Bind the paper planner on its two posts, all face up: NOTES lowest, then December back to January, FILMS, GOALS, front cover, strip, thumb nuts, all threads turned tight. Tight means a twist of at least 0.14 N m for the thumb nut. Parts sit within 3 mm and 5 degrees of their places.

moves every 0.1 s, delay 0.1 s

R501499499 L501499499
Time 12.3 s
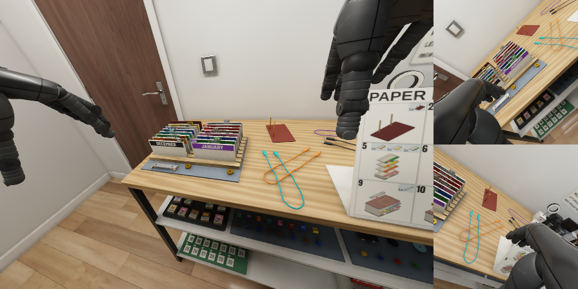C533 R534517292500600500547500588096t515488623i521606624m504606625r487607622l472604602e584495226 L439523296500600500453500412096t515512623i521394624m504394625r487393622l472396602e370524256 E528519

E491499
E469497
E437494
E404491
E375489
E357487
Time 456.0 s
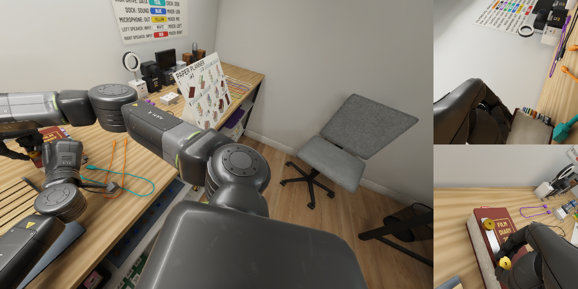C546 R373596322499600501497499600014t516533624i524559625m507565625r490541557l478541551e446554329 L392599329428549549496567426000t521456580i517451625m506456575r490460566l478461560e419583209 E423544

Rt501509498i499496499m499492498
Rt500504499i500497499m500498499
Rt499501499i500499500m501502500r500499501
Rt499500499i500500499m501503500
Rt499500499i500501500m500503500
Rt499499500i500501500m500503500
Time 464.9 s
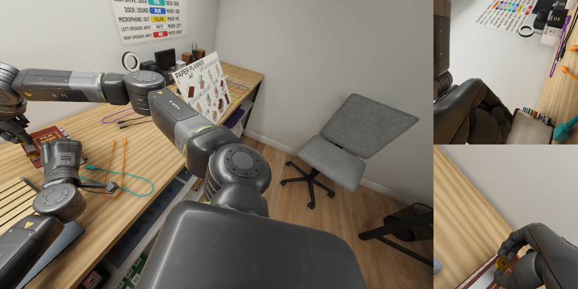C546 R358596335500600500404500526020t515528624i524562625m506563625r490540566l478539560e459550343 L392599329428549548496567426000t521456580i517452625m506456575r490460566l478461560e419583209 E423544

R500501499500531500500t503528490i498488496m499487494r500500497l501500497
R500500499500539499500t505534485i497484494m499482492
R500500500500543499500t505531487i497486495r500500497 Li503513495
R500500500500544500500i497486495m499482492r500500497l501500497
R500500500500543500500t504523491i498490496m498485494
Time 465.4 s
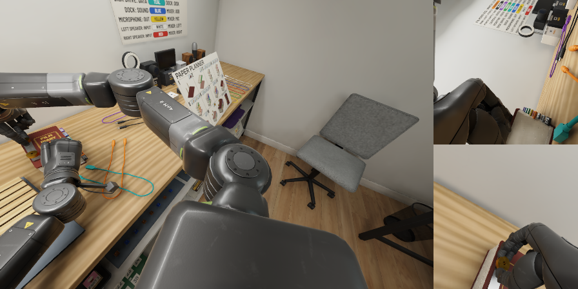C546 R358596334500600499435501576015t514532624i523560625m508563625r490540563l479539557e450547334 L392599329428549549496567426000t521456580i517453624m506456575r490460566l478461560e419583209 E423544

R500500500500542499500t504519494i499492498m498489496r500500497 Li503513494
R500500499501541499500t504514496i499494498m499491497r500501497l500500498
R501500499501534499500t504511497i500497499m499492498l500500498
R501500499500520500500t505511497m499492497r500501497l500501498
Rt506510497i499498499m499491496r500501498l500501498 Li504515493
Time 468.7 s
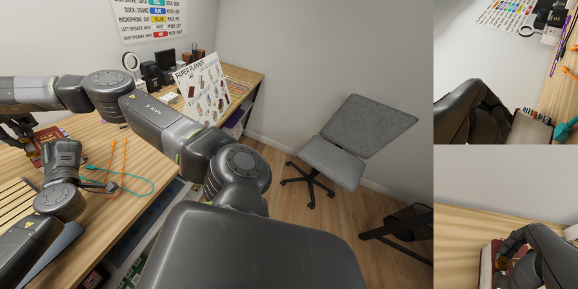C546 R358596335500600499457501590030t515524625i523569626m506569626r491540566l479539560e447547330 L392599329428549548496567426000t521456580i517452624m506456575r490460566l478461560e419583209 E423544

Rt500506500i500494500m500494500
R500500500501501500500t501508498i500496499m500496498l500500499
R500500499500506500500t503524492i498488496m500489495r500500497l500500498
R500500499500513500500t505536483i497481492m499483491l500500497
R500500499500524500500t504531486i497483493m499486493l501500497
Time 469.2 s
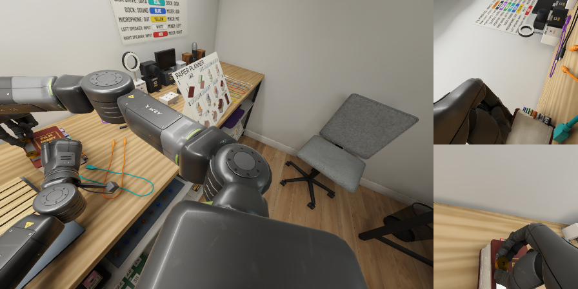C546 R358596335500600500462500592018t515531624i524565626m506563625r491540565l479539559e445547327 L392599329428549548496567426000t521456580i517452624m506456575r490460566l478461560e419583209 E423544

R500500500500533500500t504531486i497483493m499485493r500500497
R501499500500527500500t506529487i497484494m500485493l501501497
R503499500501514500500t509528488r499500497
Rt512526489i497486495r499500497l500500498
Rt512525490m499484493l500500498
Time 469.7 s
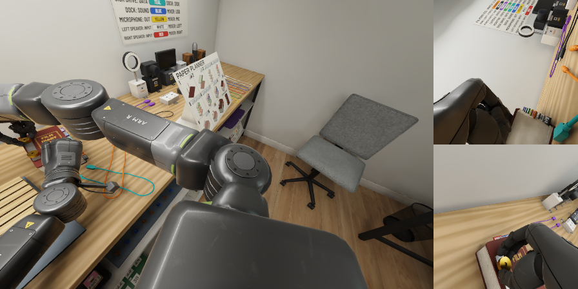C546 R358596335499600501497499600017t509533623i526563625m507565625r490540561l479540555e439548315 L393599329428549549496567426000t521456580i517452624m506456575r490460566l478461560e419583209 E423544

R503499500t512524491i496487496m499485494r500501497l500500498
Rt508516495i497492497m499490496r500500499
Rt501504499i499498499m500498499r500500501l500500501
Rt499499500i500501500m500501500
Rt499499500i500502500
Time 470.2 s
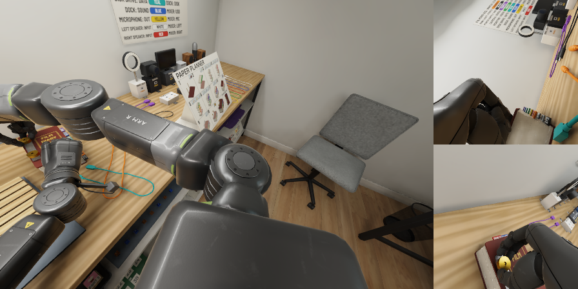C546 R358596334499600501497499600018t510532623i527563625m506566625r490540559l479540553e439548315 L392599329428549549496567426000t521456580i517452624m506456575r490460566l478461560e419583209 E423544

Rt499498500i500503500m500502500 Li503513494
Rt499498500i500504500m500503500
Rt501494500i499505500m500505500r500500502l501500501
Rt503494500m500502500l501499502 Li503514494
Rt504495500i498502500m500501500l501499503
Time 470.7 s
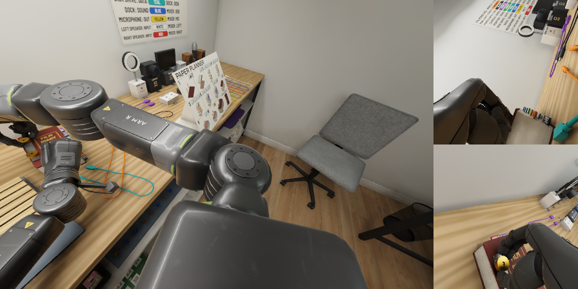C546 R358596335499600501498499600027t510527624i526568625m506570625r490540561l479539555e438548315 L392599329428549548496567426000t521456580i517452624m506456575r490460566l478461560e419583209 E423544

Rt504498501r500500502
Rr500500502l500500502
Rr500500502l500500502
R500496500r500500502 L499505498
R500488499r500500502 L502498496e496494498
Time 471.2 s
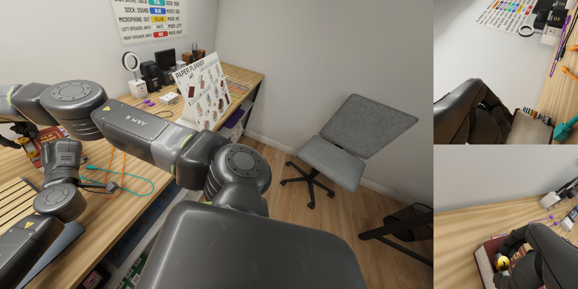C546 R358596335499600501498499600031t515523625i524570625m506570625r490540564l479538558e438548315 L392599329428549548496567426000t521456580i517452625m506456575r490460566l478461560e419583209 E423544

R502476500499499500500l500501501 L505487493
R509464501499497500500 L510472488
R519457504499495500500 L513461482500498498500i502509495
R532460508498491500500 L511460473500496496500i500501500e486476483
R541466512496487499500 L506464465500494493500i499496502
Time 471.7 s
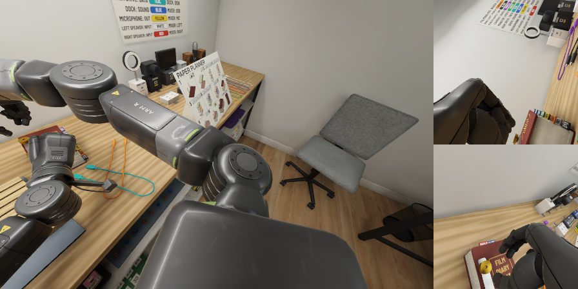C546 R365579336499600499490501600031t515524625i524570625m506570625r490540566l479539559e446538326 L397586322428552546500566425000t521457580i519463620m506456575r490460566l478461560e414575203 E423544

R546470514495485499500 L501469458499492491500i499493503
R548470514495484498500 L498470453499490489500i499493503e487482472
R549470514495484499500 L496471450499489488500i499495502e489481471
R549470514495483499500 L497470449499489487500e491481472
R549470514495483499500 L497470449499489488500e493482472
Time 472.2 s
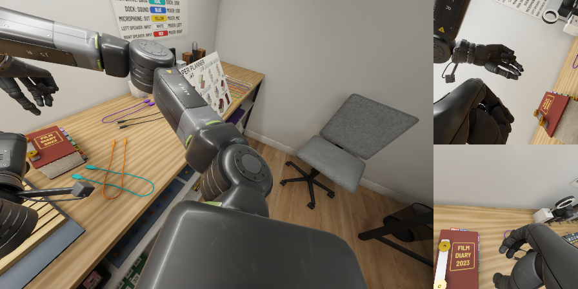C546 R389565343501600491464509593031t515524625i524570625m506570625r490540566l479539559e471533349 L396572298433566534524563426000t521456580i517453624m506456575r490460566l478461560e407566189 E423544

R550473515495483498500 L497471449499489488500e494482473
R552477516495483498500 L496472448500489488500e495482472
R553482516495482498500 L497474448499489487500e496483471
R554486516495481499500 L496478446499488487500e498485471
R555489516495481499500 L496481445499488487500e500487470
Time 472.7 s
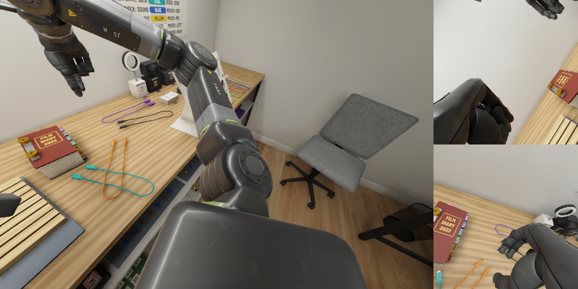C546 R416554351507599484437517576031t515524625i524570625m506570625r490540566l479539559e496536360 L394559272443579522550554432000t521456580i517452625m506456575r490460566l478461560e405557174 E423544

R556492517495481499500 L496486444499488486500e502491468
R555492517495482499500 L496489444499488486500e503492466
R552493515495482499500 L496492443499488486500
R547494514495484498500 L495493442499488486500
R537495511496487498500 L494492441499487486500
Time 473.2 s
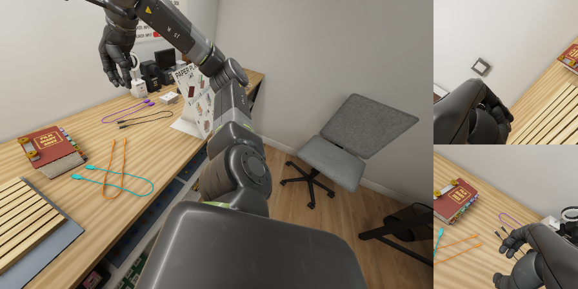C546 R443551359514597479417523551031t515524625i524570625m506570625r490540566l479539559e519544363 L392554243460591510573538444000t521456580i517452625m506456575r490460566l478461560e406554156 E423544

R525496506498492499500 L495493442499487486500e511493463
R512497502499496500500 L495493442499488486500e516485457
R504498500 L495493442499488486500e521479452
L495493442500488486500e524481455
L496494443500488487500e524489461
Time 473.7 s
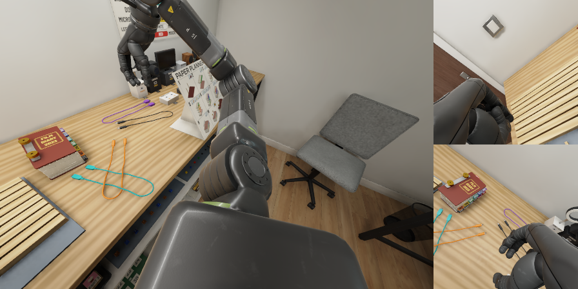C546 R449550361516596478413524544031t515524625i524570625m506570625r490540566l479539559e524546363 L389552214482598503590518461000t521456580i517452625m506456575r490460566l478461560e415547134 E423544

L496494446499489487500e525489464
L496494450499490488500e523490471
L497495461499492491500e517495479
L499497474499495494500
L499498488
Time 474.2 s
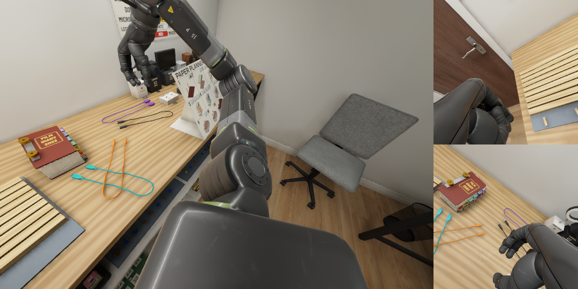C546 R449550361516596478414524544031t515524625i524570625m506570625r490540566l479539559e524546364 L388549193499600500597501475000t521456580i517452625m506456575r490460566l478461560e425544121 E423544

L500499496500499499500
hold
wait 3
L500500499
hold
L500501500
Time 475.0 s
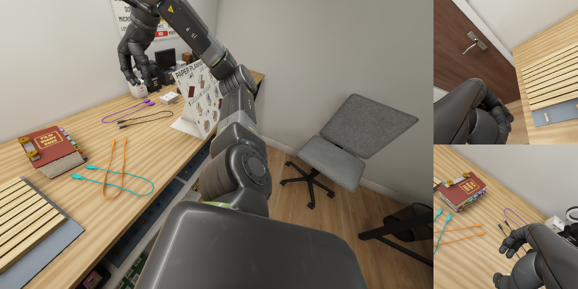C546 R449550361516596478414524544031t515524625i524570625m506570625r490540566l479539559e524546363 L388549192500600500597500476000t521456580i517452625m506456575r490460566l478461560e425544120 E423544

hold
L500500499
hold
hold
R501496499 L501496499
R502489499e499493500 L502489499e498498505
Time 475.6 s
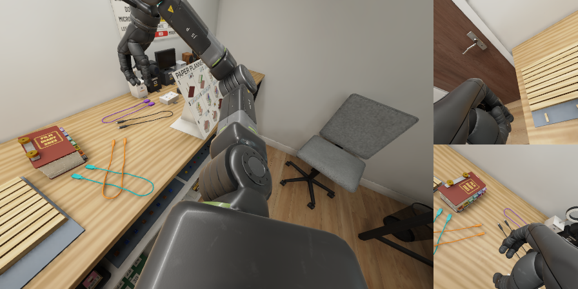C546 R449550361516596478414524544031t515524625i524570625m506570625r490540566l479539559e524546363 L388549192500600500597500476000t521456580i517452625m506456575r490460566l478461560e425544121 E423544

R502480499e498485500 L502480499500500501500e497494508
R502473498e497480499 L502473499e497488509
R501474498e495482499 L501475499e498487509
R500476499e496482499 L500477499e499486507
R499479499e497482499 L500479499e500486506
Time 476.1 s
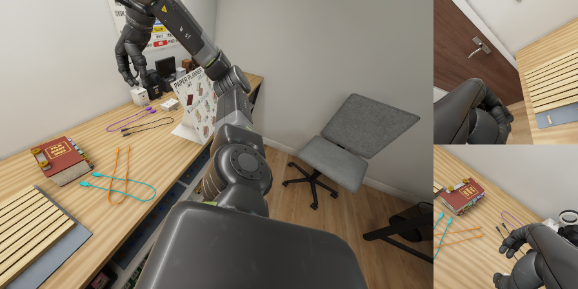C545 R444548362516596478413524544031t515524625i524570625m506570625r490540566l479539559e516547365 L383548193499600500597501476000t521456580i517452625m506456575r490460566l478461560e418548126 E423544

R500479500e498483499 L499481499e501486505
R500480499e497484499 L499481499e500487506
R499483499e498485499 L499484499e500489506
R499490499e500488499 L499491499e500495505
R499497499 L499497499500500499500e499500505
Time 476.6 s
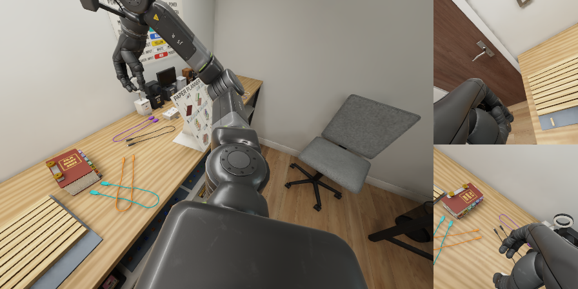C545 R439550363516596478413524544031t515524625i524570625m506570625r490540566l479539559e510550365 L378550194499600500597501476000t521456580i517452625m506456575r490460566l478461560e414553130 E423544

Le499501503
L500500499500500500500
hold
hold
B500499500
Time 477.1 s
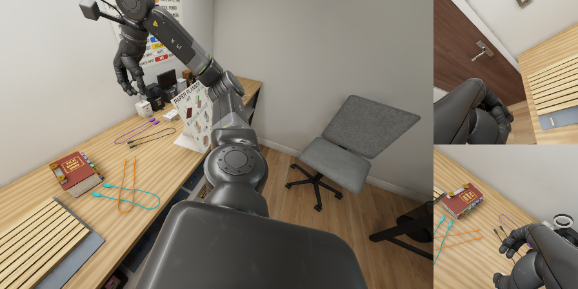C545 R439552363516596478413524544031t515524625i524570625m506570625r490540566l479539559e511550365 L378551194500600500597500476000t521456580i517452625m506456575r490460566l478461560e413555130 E423544

B499494500
B496485500
B493475500
R503500504 B491465500
B489457500
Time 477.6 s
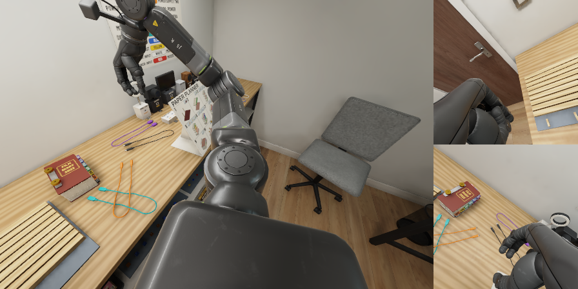C545 R439551364516596479413524544031t515524625i524570625m506570625r490540566l479539559e512550367 L378552195500600500597500476000t521456580i517452625m506456575r490460566l478461560e414555132 E423544

B487450500
B485444500
B485441500
B485439500
B484438500
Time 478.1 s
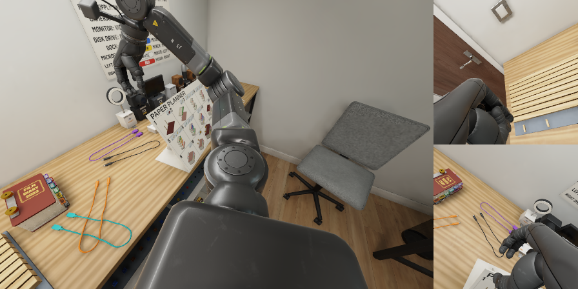C545 R439551363516596478413524544031t515524625i524570625m506570625r490540566l479539559e511550366 L378552194500600500597500476000t521456580i517452625m506456575r490460566l478461560e414555131 E423544

B485441500
B486444500
B487450500
B488456500
B491464500
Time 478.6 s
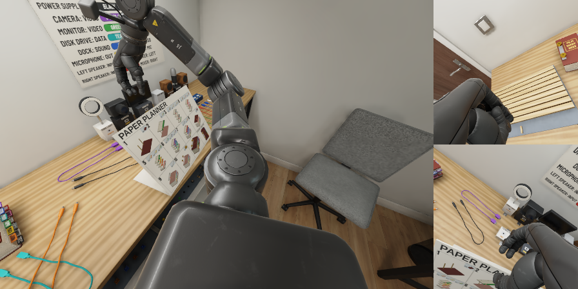C545 R439552363516596478413524544031t515524625i524570625m506570625r490540566l479539559e510550364 L378551194500600500597500476000t521456580i517452625m506456575r490460566l478461560e413555129 E423544

B494474500
B496483500
hold
hold
hold
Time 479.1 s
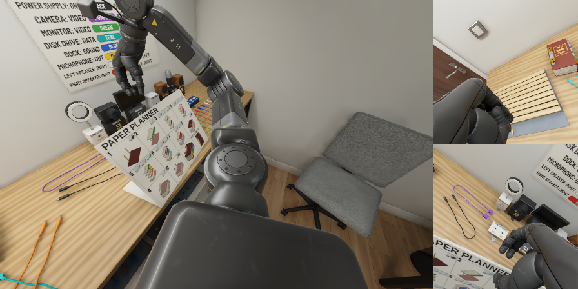C545 R438551362516596478413524544031t515524625i524570625m506570625r490540566l479539559e510550365 L377551194500600500597500476000t521456580i517452625m506456575r490460566l478461560e414555129 E423544

hold
hold
hold
hold
hold
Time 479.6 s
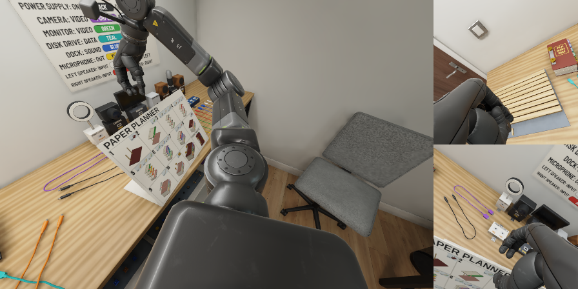C545 R439552363516596478413524544031t515524625i524570625m506570625r490540566l479539559e511550365 L378551194500600500597500476000t521456580i517452625m506456575r490460566l478461560e413555130 E423544

hold
R499506505497500497500
R498514512493499494500
R497522519489499491500
R496525522487498490500
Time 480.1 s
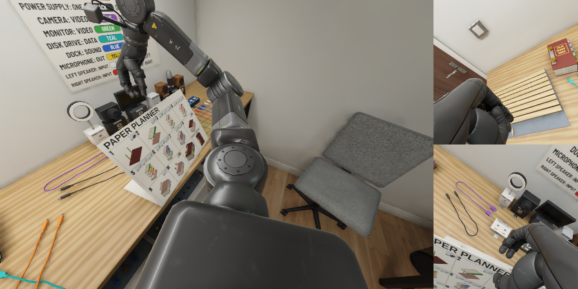C545 R438555367521594472415532541031t515524625i524570625m506570625r490540566l479539559e510551366 L378551194500600500597500476000t521456580i517452625m506456575r490460566l478461560e413555130 E423544

R496523520488498490500
R497517514492499493500
R499509506496500496500
hold
hold
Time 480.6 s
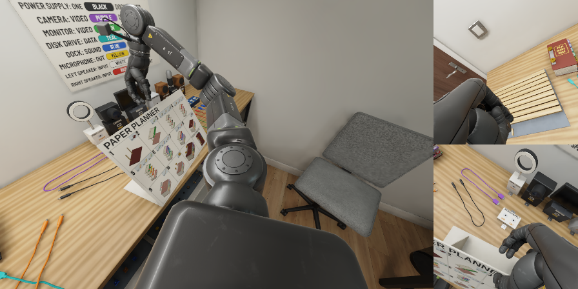C545 R438564373533585458419548533031t515524625i524570625m506570625r490540566l479539559e504553365 L378551194500600500597500476000t521456580i517452625m506456575r490460566l478461560e414555130 E423544

hold
hold
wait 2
R500497499
hold
hold
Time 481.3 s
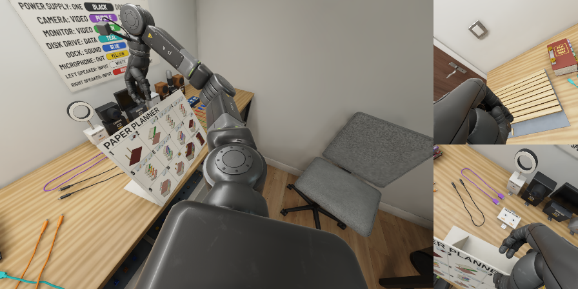C545 R438564374533585458419548534031t515524625i524570625m506570625r490540566l479539559e503553365 L378551194500600500597500476000t521456580i517452625m506456575r490460566l478461560e414555130 E423544

hold
R503505494
R506510489
R508514489500501500500
R508514491
R508514494
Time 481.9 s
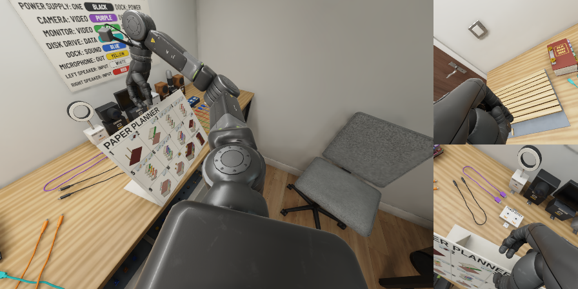C545 R440568371533585458419548534031t515524625i524570625m506570625r490540566l479539559e510553365 L378551194500600500597500476000t521456580i517452625m506456575r490460566l478461560e413555130 E423544

R508514495
R507512496
R506510496
R504506497
hold
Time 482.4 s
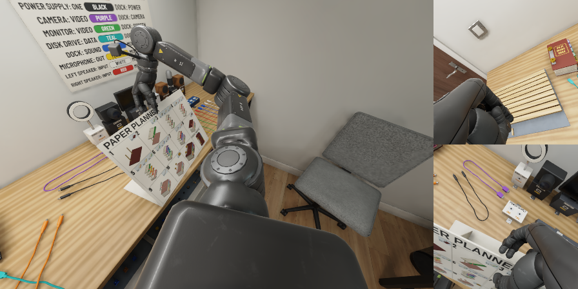C545 R443575369533585458419548534031t515524625i524570625m506570625r490540566l479539559e517553365 L378551194500600500597500476000t521456580i517452625m506456575r490460566l478461560e413555130 E423544

hold
hold
Rt500506500i500496501m500495500
hold
Ri500496500m500495500
Rt500505500i500493500m500495500
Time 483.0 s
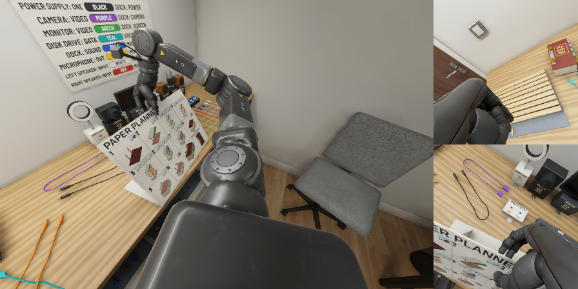C545 R443575369532585458419548534023t515528625i524566626m506566625r490540566l479539559e517553365 L378551194500600500597500476000t521456580i517452625m506456575r490460566l478461560e413555130 E423544

Rt500504500m500495500
Rt500505500i500494500m500495500
Rt500505500i499493500m500495500
Rt500505500i500494500m500495500
Rt500505500i500494500m500495500
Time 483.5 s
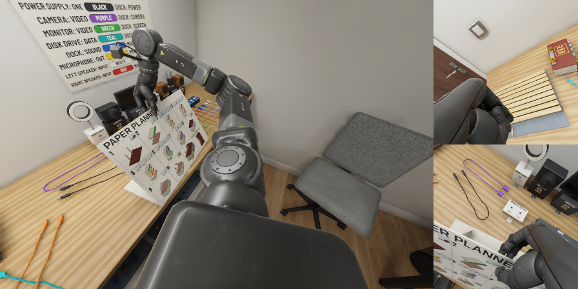C545 R443575369532585458419548534008t515535625i524558626m506559625r490540566l479539559e517553365 L378551194500600500597500476000t521456580i517452625m506456575r490460566l478461560e413555130 E423544

Rt500505500i500498499m500495500
Rt500505500m500495500
Rt500502499i499497499m500499499
Rt501507497i499493498m499497497r500500499l500500499
Rt501513494i498490497m499494496r500500497l500500497
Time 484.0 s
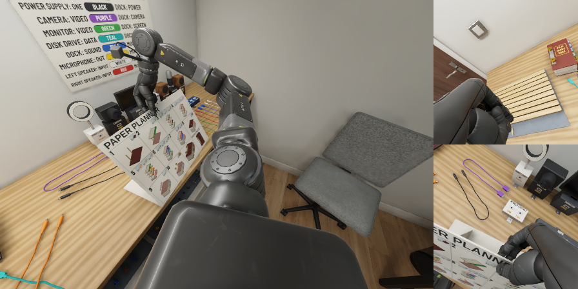C545 R443575369532585458419548534001t515539625i524555626m507555626r490540566l479539559e517553365 L378551194500600500597500476000t521456580i517452625m506456575r490460566l478461560e413555130 E423544

Rt502517493i498490496m499492496l501500497
Rr500500497
Rr500500497l501501498
Rl500500498
Ri497491497r500500497l500500498
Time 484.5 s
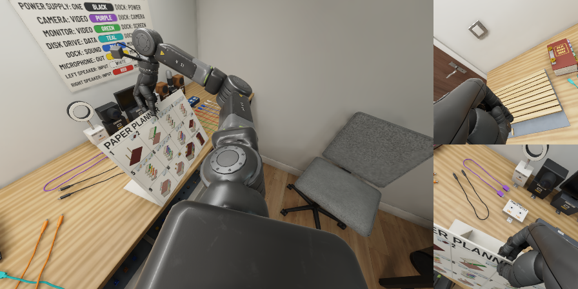C545 R443576368532585458419548534000t515540624i524553625m506553624r490540561l479540555e517553365 L378551194500600500597500476000t521456580i517452625m506456575r490460566l478461560e413555130 E423544

Rr500500497l500500498
hold
Rr500501498l500501498
hold
hold
R499499497m500494497r499501499l500501499
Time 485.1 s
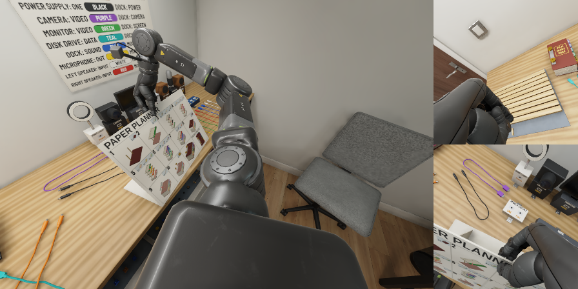C545 R443575369532585458419548534000t515540624i524553626m506553625r491541557l478541552e517553365 L378551194500600500597500476000t521456580i517452625m506456575r490460566l478461560e413555130 E423544

R496499492
R492498484500501500500
R489498476500502500500r500502499
R485498470500503500500
R483498465500503500500
